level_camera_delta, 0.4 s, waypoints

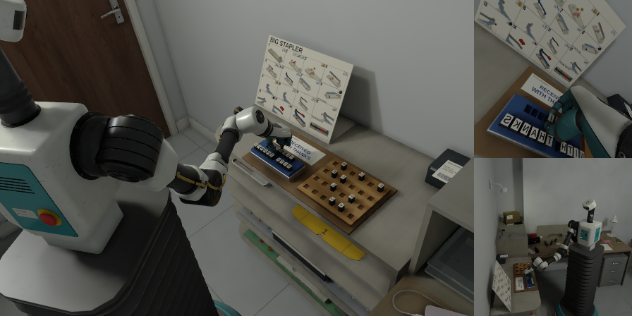R 12 903 1021, 0 100 0, 81 0 58, 6, tips 15 31 124, 16 60 125, 7 44 65, -10 41 58, -21 41 52. Base. Camera 965, -10 67 74, 99 15 0

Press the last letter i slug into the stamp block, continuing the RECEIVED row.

R528473456500499500511t500493500i499509500m500499504r499500504l500499502 B500500500
